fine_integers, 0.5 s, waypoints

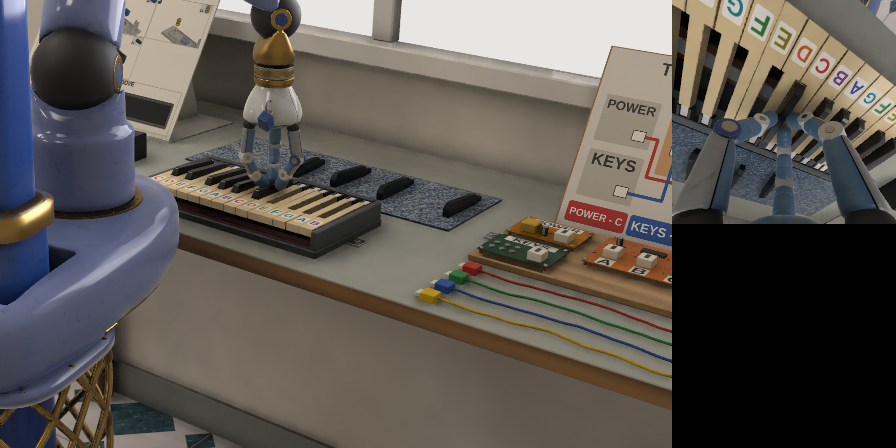R 383 -136 60, 0 0 -100, 25 97 0, 11, tips 0 -17 147, 10 6 148, -10 6 147. Base. Camera -1140 -750 611, 89 29 -35, 33 -94 5
38272,-13603,6020,-3925,-31152,72,1107,0,-1733,14726,999,606,14752,-994,595,14723,0,0,0

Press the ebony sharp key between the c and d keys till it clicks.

38271,-13598,5901,-3873,-31170,19,0,0,-146,13914,-1210,-674,13275,1085,-670,13327,3,12,-2
